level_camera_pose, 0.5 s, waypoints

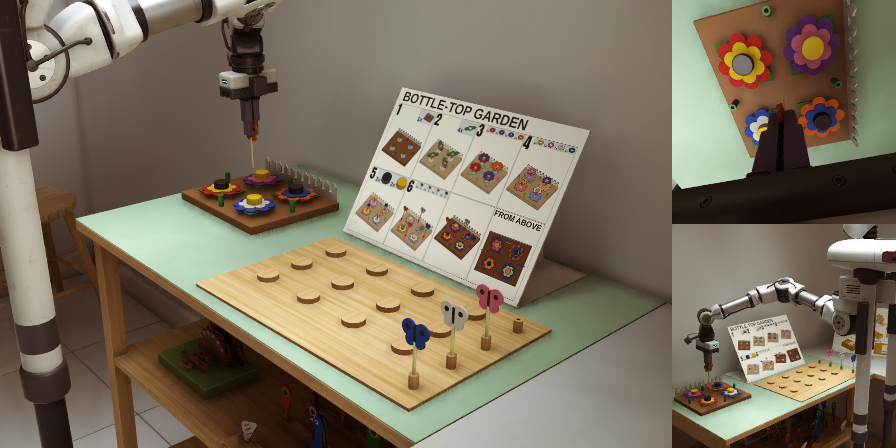R -175 438 1644, 1 100 0, 77 -1 64, 3. Base. Camera 601, 0 37 93, 100 0 0
R456609661501600500577499564003 B500500500

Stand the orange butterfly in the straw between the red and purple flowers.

R439612683501600501577498564000
